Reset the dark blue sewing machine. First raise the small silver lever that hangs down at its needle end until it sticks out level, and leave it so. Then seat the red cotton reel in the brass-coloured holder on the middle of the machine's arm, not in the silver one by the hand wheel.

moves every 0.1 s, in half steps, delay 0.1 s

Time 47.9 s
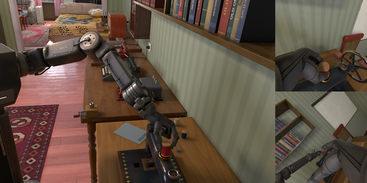C526 R401564384567503574574504433081t513490603i518589604m503590605r489590602l476588586e312626347 L530617392505574433400501493020t512478604i520445605m505446605r491464547l482465543e455559475

L486510503504500500500
L486512501512500501500
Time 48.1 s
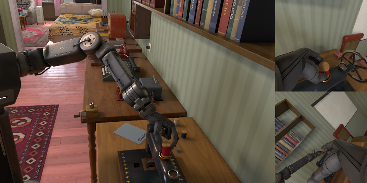C526 R401564384567503574574504433081t513490603i518589604m503590605r489590602l476588586e312626347 L530617392506574433400501493020t512478604i520445605m505446605r491464547l482465543e455559475

L486510499516500501500
hold
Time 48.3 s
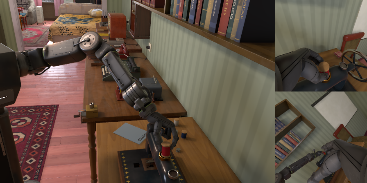C526 R400564384567503574574504433081t513490603i518589604m503590605r489590602l476588586e312626347 L530617392505576436400501493020t512479605i520445605m505446605r491464547l482465543e455559475

hold
L488508501
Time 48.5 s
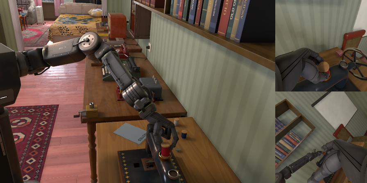C526 R400564384567503574574504433081t513490603i518589604m503590605r489590602l476588586e313626347 L529617392505579438400501493020t512479605i520446605m505446605r491464547l482465543e455559473

R496502500500500500500 L490502503498500500500t503483495
hold
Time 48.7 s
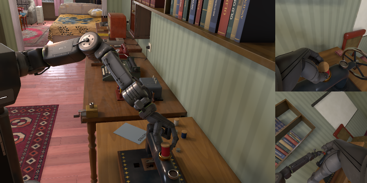C526 R401564384567503574574504433081t513490603i518589604m503590605r489590602l476588586e313626347 L529618392505579439400501493020t512479605i520446605m505446605r491464547l482465543e455559473

hold
hold
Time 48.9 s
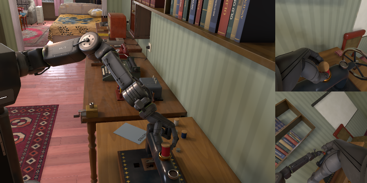C526 R401564384567504574574504433081t513490603i518589604m503590605r489590602l476588586e313626347 L530617392505578438400501493020t514479605i520445605m505446605r491464547l482465543e455559473

hold
hold
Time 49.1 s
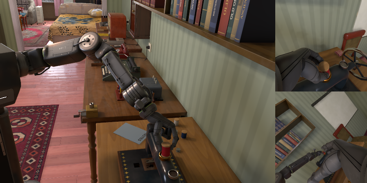C526 R401564384567504574574504433081t513490603i518589604m503590605r489590602l476588586e313626347 L530617392505578438400501493020t514479605i520445605m505446605r491464547l482465543e455559473

L488494503t500484495
L486486505502500500500
L485482511506500500500
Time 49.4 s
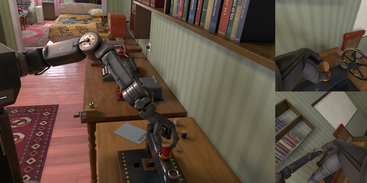C526 R401564384567504574574504433081t513490603i518589604m503590605r489590602l476588586e313625347 L530617392505578438400501493020t514479604i520445605m505446605r491464547l482465543e455559474

L485482515508500500500
L485488515
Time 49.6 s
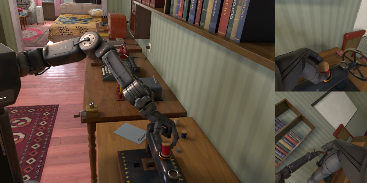C526 R401564384567504574574504433081t513490603i518589604m503590605r489590602l476588586e313625347 L530616393505579439400501493020t513478604i520445605m505446605r491464547l482465543e455558474

L485494509
hold
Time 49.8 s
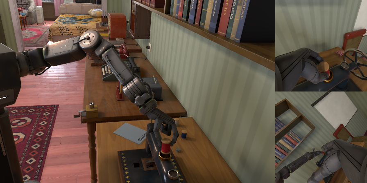C526 R401564384567504574574504433081t513490603i518589604m503590605r489590602l476588586e313625347 L529615394505580440400501493020t513478604i520445605m505446605r491464547l482465543e455557475

hold
hold
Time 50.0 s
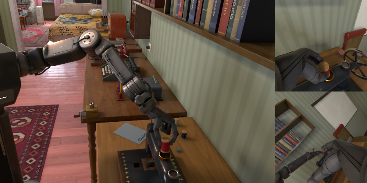C526 R401564384567504574574504433081t513490603i518589604m503590605r489590602l476588586e313625347 L529614394504580441400501493020t513478604i520445605m505446605r491464547l482465543e455557476

L488502499
L488504495
L489508491
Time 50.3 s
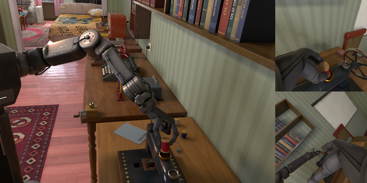C526 R401564384567504574574504433081t513490603i518589604m503590605r489590602l476588586e313625347 L529614394504580441400501493020t513478604i520445605m505446605r491464547l482465543e455557476

L489508489
L489510489
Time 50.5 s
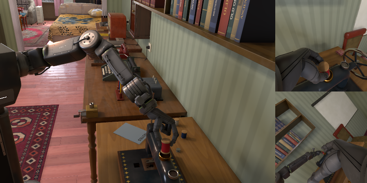C526 R401564384567504574574504433081t513490603i518589604m503590605r489590602l476588586e313625347 L529615393504580441400501494020t513478604i520445605m505446605r491464547l482465543e455557475

R494502498 L488510495
L488510499500500500500
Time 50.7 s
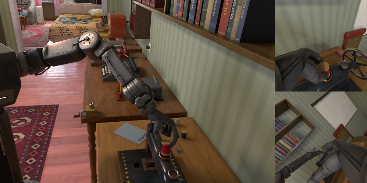C526 R401564384567504574574504433081t513490603i518589604m503590605r489590602l476588586e313625347 L529616392504580441400501494020t513478604i520445605m505446605r491464547l482465543e455558474

L488508501
L488508503
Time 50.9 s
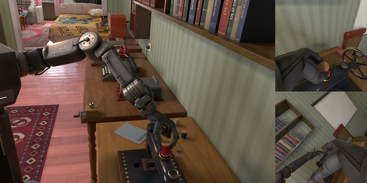C526 R401564384567504574574504433081t513490603i518589604m503590605r489590602l476588586e313625347 L529616392504580441400500494020t513478604i520445605m505446605r491464547l482465543e455558473

L488508503
L486508503502500500500
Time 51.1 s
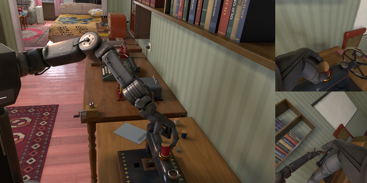C526 R401564384567504574574504433081t513490603i518589604m503590605r489590602l476588586e313626347 L529617392504580441400500494020t513478604i520445605m505446605r491464547l482465543e455559473

L486506503504500500500
hold
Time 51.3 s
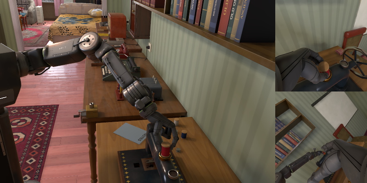C526 R401564384567504574574504433081t513490603i518589604m503590605r489590602l476588586e313626347 L529617392504581441400500494020t513478604i520445605m505446605r491464547l482465543e455559473

hold
hold
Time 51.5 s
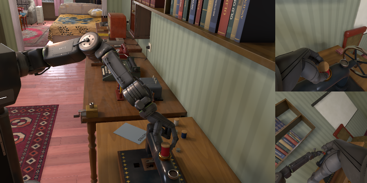C526 R401564384567504574574504433081t513490603i518589604m503590605r489590602l476588586e313626347 L529618392504581442400500494020t513478604i520445605m505446605r491464547l482465543e455559473

hold
L488500503502500500500
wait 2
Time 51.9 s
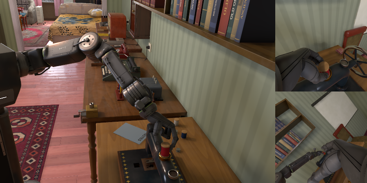C526 R401564384567504574574504433081t513490603i518589604m503590605r489590602l476588586e313626347 L529618392504582442400500494020t513478604i520445605m505446605r491464547l482465543e455559473

L488500503502498498500
hold
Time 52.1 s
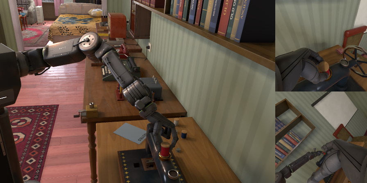C526 R401564384567504574574504433081t513490603i518589604m503590605r489590602l476588586e313626347 L529618392503582443400500494020t513478604i520445605m505446605r491464547l482465543e455559473

hold
hold
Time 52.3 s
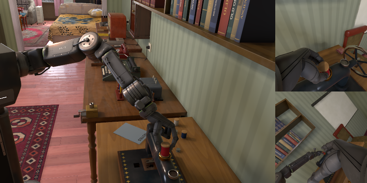C526 R401564384567504574574504433081t513490603i518589604m503590605r489590602l476588586e313626347 L529618392504582443400500493020t513478604i520445605m505446605r491464547l482465543e455559473

hold
L488494501
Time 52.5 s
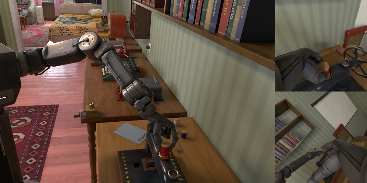C526 R401564384567504574574504433081t513490603i518589604m503590605r489590602l476588586e313626347 L529618392504582443400500493020t513478604i520445605m505446605r491464547l482465543e455559472

L488486503
L488480507
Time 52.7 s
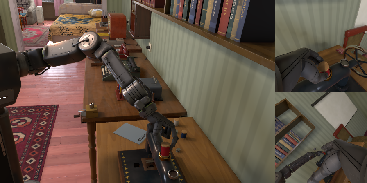C526 R401564384567504574574504433081t513490603i518589604m503590605r489590602l476588586e313626347 L529617392504582443400500493020t513478604i520445605m505446605r491464547l482465543e455559472

L489480513500502500500
L489484511
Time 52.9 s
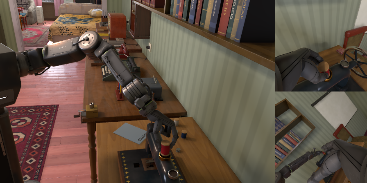C526 R401564384567504574574504433081t513490603i518589604m503590605r489590602l476588586e313626347 L529616393504582443400500493020t513478604i520445605m505446605r491464547l482465543e455558473

L489492509
hold
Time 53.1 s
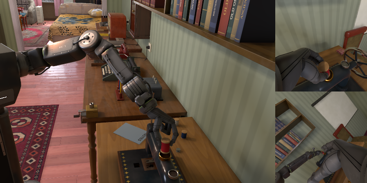C526 R401564384567504574574504433081t513490603i518589604m503590605r489590602l476588586e313626347 L529614394504582443400500494020t513478604i520445605m505446605r491464547l482465543e455557474

hold
hold
L488502499
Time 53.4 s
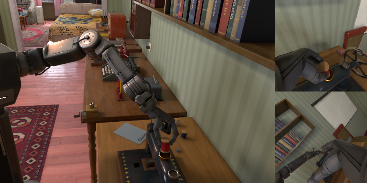C526 R401564384567504574574504433081t513490603i518589604m503590605r489590602l476588586e313626347 L529614394504582443400500494020t513478604i520445605m505446605r491464547l482465543e455557475

L490506497
L490508493498500500500
L491510491496500500500
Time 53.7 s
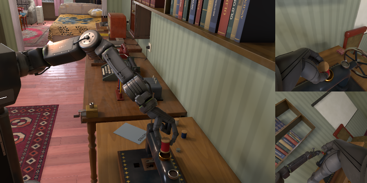C526 R401564384567504574574504433081t513490603i518589604m503590605r489590602l476588586e313626347 L529614394504582443400500494020t513478604i520445605m505446605r491464547l482465543e455557474

L489510491
L488510493
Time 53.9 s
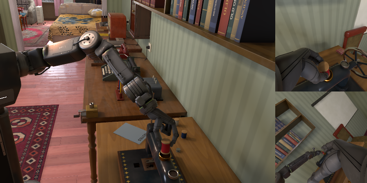C526 R401564384567504574574504433081t513490603i518589604m503590605r489590602l476588586e313626347 L529615393503582443400500494020t513478604i520445605m505446605r491464547l482465543e455558474

L488508497
L488508501
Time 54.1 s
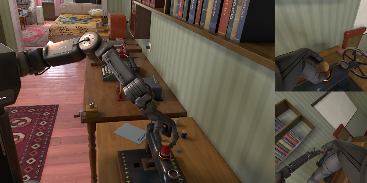C526 R401564384567504574574504433081t513490603i518589604m503590605r489590602l476588586e313626347 L529616392503581442400500494020t513478604i520445605m505446605r491464547l482465543e455559473

L488508503
L488508505
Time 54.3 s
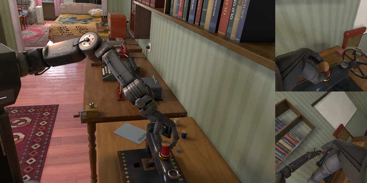C526 R401564384567504574574504433081t513490603i518589604m503590605r489590602l476588586e313626347 L529616392503581442400500494020t513478604i520445605m505446605r491464547l482465543e455559473

L488508505
hold
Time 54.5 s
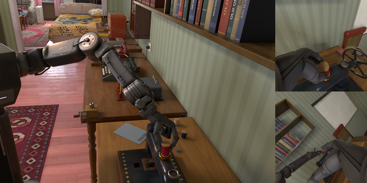C526 R401564384567504574574504433081t513490603i518589604m503590605r489590602l476588586e313626347 L529617392503581442400500494020t513478604i520445605m505446605r491464547l482465543e455559473

hold
hold
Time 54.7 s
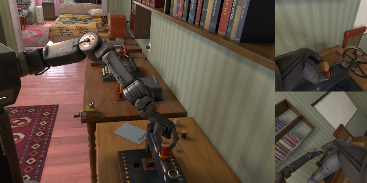C526 R401564384567504574574504433081t513490603i518589604m503590605r489590602l476588586e313626347 L529617392503581442400500494020t513478604i520445605m505446605r491464547l482465543e455559473

hold
L486500501502500500500
hold
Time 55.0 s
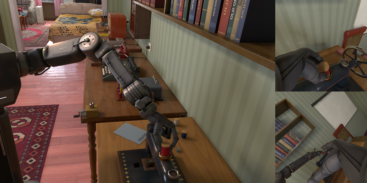C526 R401564384567504574574504433081t513490603i518589604m503590605r489590602l476588586e313626347 L529618392503581442400500494020t513478604i520445605m505446605r491464547l482465543e455559473

hold
hold
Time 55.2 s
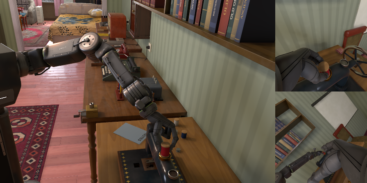C526 R401564384567504574574504433081t513490603i518589604m503590605r489590602l476588586e313626347 L529618392503582442400499494020t513478604i520445605m505446605r491464547l482465543e455559473

L488500503
R494506498
R494514498e526508500 Le506534492
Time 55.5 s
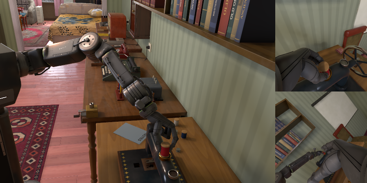C526 R401564384567504574574504433081t513490603i518589604m503590605r489590602l476588586e313626347 L529618392503582442400499494020t513478604i520445605m505446605r491464547l482465543e455559473

R494524498e528520500 L488498501e504540494
R494536498e528530498 Le504550496
